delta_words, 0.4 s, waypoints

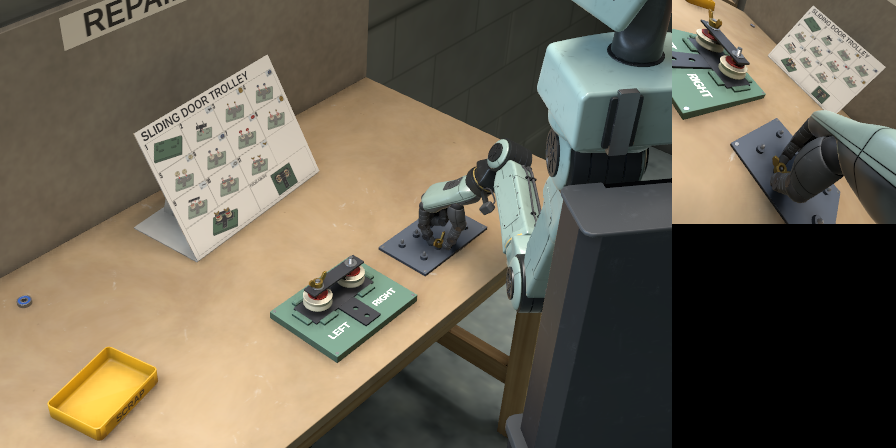R 236 1360 1682, 0 100 0, -92 0 39, 6, tips 20 38 148, 22 71 150, 8 54 76, -13 52 67. Base. Camera 1390, 1 62 79, 100 -1 0

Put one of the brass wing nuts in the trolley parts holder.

R up 1 open 1t500499500i500501500m500500500r500500500
